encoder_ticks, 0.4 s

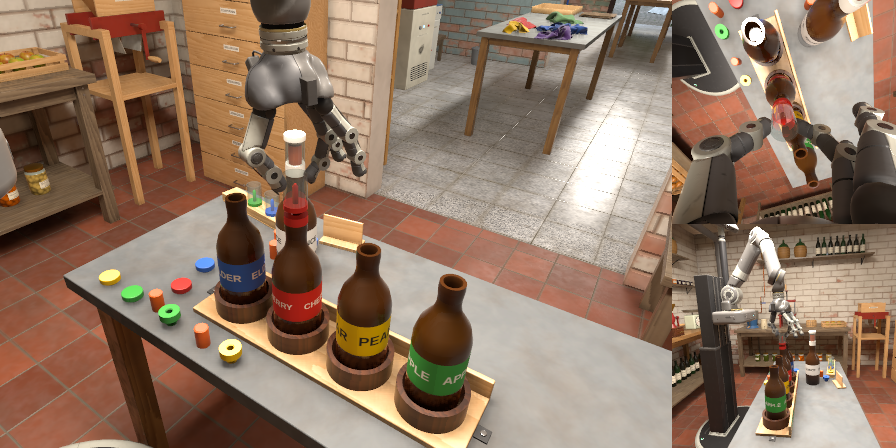R joints -6 29 -48 121 22 47 -57, 447 -260 317, 6 -2 -100, 95 -32 6, 30, tips 0 -27 175, 30 98 176, 0 26 177, -30 94 176. Torso joints 876. Camera -15 -685 612, 68 51 -52, 61 -79 3
1976,2375,1507,3422,2300,2587,1396,30,0,-27,175,30,98,176,0,26,177,-30,94,176,876

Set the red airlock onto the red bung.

2009,2406,1544,3424,2347,2552,1374,15,0,4,161,30,98,176,0,-21,152,-30,94,176,876
